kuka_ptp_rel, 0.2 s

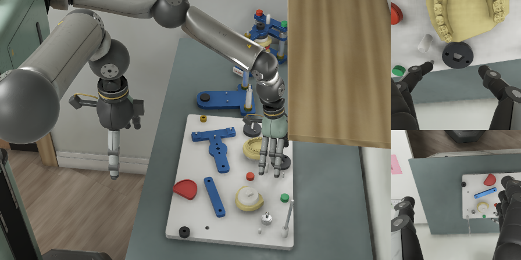R joints 131 37 -104 139 -72 29 103, 351 -135 378, 0 0 -100, 0 100 0, 126, tips 0 -75 145, 23 74 147, 0 74 147, -23 74 147. L joints 79 12 -112 37 -52 9 13, 736 180 64, 22 -9 -97, 34 94 -1, 70, tips 0 45 145, 23 -102 129, 0 -43 147, -23 -103 129. Torso joints 897. Base. Camera 585 -939 1223, -6 72 -70, 100 9 0

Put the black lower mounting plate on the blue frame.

L: PTP_REL {A1 0.00, A2 0.38, A3 0.12, A4 0.57, A5 0.05, A6 -0.28, A7 0.05}
